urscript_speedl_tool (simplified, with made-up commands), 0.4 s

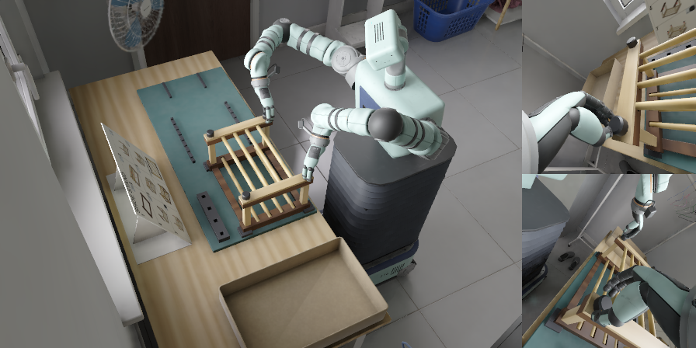R 42 1289 1366, 0 100 1, 28 1 -96, 36, tips 13 14 105, 18 63 106, 3 63 105. L 175 1291 1086, 0 100 0, 33 0 94, 0, tips 5 -38 100, 18 -51 105, 4 -48 104. Base. Camera 1489, 1 76 64, 100 -1 0

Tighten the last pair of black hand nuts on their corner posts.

right: speedl(in_tool([0.000, -0.001, 0.000, 0.00, 0.00, 0.00]), a=5)
right: rq_move(151)
right: set_thumb([0.000, 0.003, -0.002])
right: set_index([0.000, 0.000, 0.000])
right: set_middle([0.000, 0.000, 0.000])
left: speedl(in_tool([-0.002, -0.003, 0.000, 0.00, 0.00, -0.03]), a=5)
left: rq_move(132)
left: set_thumb([-0.001, 0.068, 0.011])
left: set_index([0.002, -0.054, 0.008])
left: set_middle([0.000, -0.041, 0.004])
set_base([0.000, 0.000, 0.000])
